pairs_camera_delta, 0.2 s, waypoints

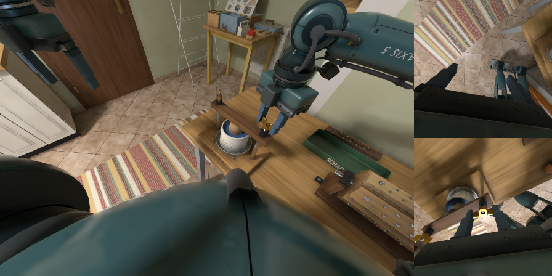R 163 -39 370, 0 63 78, 41 71 -57, 43. L -328 -138 332, 0 62 79, 98 15 -12, 110. Base. Camera 477, 0 -62 -79

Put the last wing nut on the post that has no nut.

R: position x=+0 y=+3 z=+3 grip=-5 | base forward=+0 left=+0 turn_left=+0.0
